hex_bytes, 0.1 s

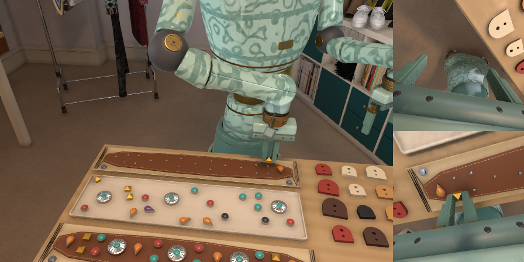R 203 574 701, 0 100 -1, -99 0 15, 15. L 544 527 791, 0 100 0, -88 0 -48, 110. Base. Camera 628, 0 57 82, 100 1 0

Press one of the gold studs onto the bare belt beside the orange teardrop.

7F97FD8357FD7F57F2FF3800800800800800800000800800800
